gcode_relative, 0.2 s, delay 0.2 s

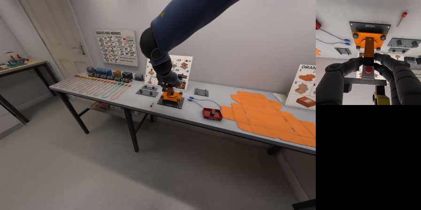R 750 -45 971, 68 -21 -70, 28 96 -1, 22, tips 0 -23 176, 15 22 178, -15 22 178. Base. Head 3 38. Camera 140 2 1284, 78 4 -62, 5 -100 0

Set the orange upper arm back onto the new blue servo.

G91 G1 X21.4 Y-7.8 Z-1.1 A0.0 B0.0 C0.0 S7.4
